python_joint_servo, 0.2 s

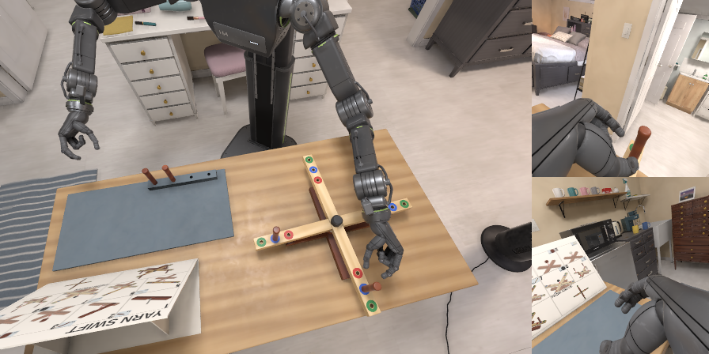R joints 80 54 -96 88 45 -17 110, 672 -211 172, 35 74 -58, 91 -42 0, 44, tips 12 11 104, 20 68 105, 5 68 105, -8 34 55, -17 33 50. L joints 22 47 6 71 11 -44 99, 605 635 149, 83 -3 -56, -5 -100 -2, 19, tips 13 -18 104, 13 -61 105, 5 -37 61, -9 -34 55, -18 -33 49. Torso joints 739. Base. Camera 807 435 767, -44 -21 -88, -45 89 1
right.servo_j([1.388, 0.949, -1.667, 1.532, 0.793, -0.302, 1.926])
right.gripper.move(0.044)
right.move_thumb(0.012, 0.011, 0.104)
right.move_index(0.020, 0.068, 0.105)
right.move_middle(0.005, 0.068, 0.105)
right.move_ring(-0.008, 0.034, 0.055)
right.move_little(-0.017, 0.033, 0.050)
left.servo_j([0.388, 0.819, 0.098, 1.240, 0.199, -0.761, 1.720])
left.gripper.move(0.019)
left.move_thumb(0.013, -0.018, 0.104)
left.move_index(0.013, -0.061, 0.105)
left.move_middle(0.005, -0.037, 0.061)
left.move_ring(-0.009, -0.034, 0.055)
left.move_little(-0.018, -0.033, 0.049)
torso.move(0.739)
base.move(0.000, 0.000, 0.000)

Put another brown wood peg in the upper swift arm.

right.servo_j([1.387, 0.947, -1.668, 1.528, 0.794, -0.301, 1.925])
right.move_thumb(0.012, 0.012, 0.104)
right.move_ring(-0.008, 0.034, 0.054)
left.servo_j([0.177, 0.833, 0.155, 1.544, 0.254, -0.855, 1.749])
left.gripper.move(0.018)
left.move_index(0.013, -0.060, 0.105)
left.move_middle(0.005, -0.037, 0.062)
base.move(0.000, 0.000, -0.001)
